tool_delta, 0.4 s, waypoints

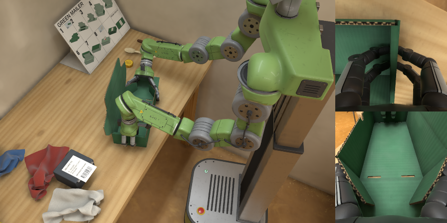R -98 1267 1075, -13 45 -89, -99 0 14, 126, tips 18 -82 142, 18 86 139, -18 80 143, -18 -80 143. L -129 1255 816, -1 100 -1, -15 -1 -99, 8, tips 18 15 144, 18 -9 142, -18 -9 144, -18 15 144. Base. Camera 2113, 2 79 61, 100 -2 0

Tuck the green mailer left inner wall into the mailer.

R500500501500500500500t500501500i500500499m500502499r500498499 L500504447500500500530t500513502i500480504m500479502r500514502 B500500500
